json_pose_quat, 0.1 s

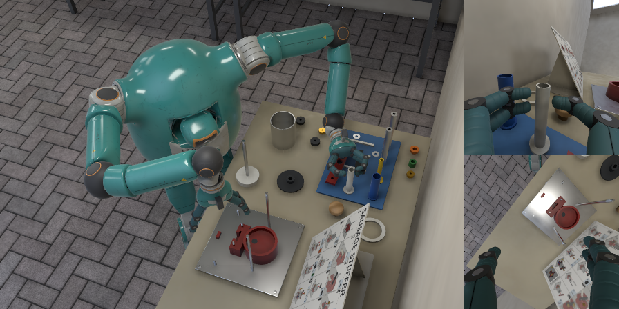R 502 -66 303, 0 0 -100, 0 100 0, 126, tips 0 -75 146, 12 74 147, -12 74 147. L 407 402 97, 96 -27 1, -27 -96 0, 28, tips 0 23 130, 12 -22 131, -12 -22 131. Base. Camera 1247 -220 1463, -61 18 -77, 38 92 -10
{"right": {"position": [0.502, -0.066, 0.303], "rotation": [0.001, 0.000, 1.000, -0.002], "gripper": 0.126, "thumb": [0.000, -0.075, 0.146], "index": [0.012, 0.074, 0.147], "middle": [-0.012, 0.074, 0.147]}, "left": {"position": [0.407, 0.402, 0.097], "rotation": [0.097, 0.699, -0.095, 0.703], "gripper": 0.028, "thumb": [0.000, 0.023, 0.130], "index": [0.012, -0.022, 0.131], "middle": [-0.012, -0.022, 0.131]}, "base": [0.000, 0.000, 0.000]}

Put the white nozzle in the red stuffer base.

{"left": {"position": [0.412, 0.401, 0.097], "rotation": [0.096, 0.699, -0.095, 0.702], "gripper": 0.019, "thumb": [0.000, 0.020, 0.130], "index": [0.012, -0.018, 0.131], "middle": [-0.012, -0.018, 0.131]}}
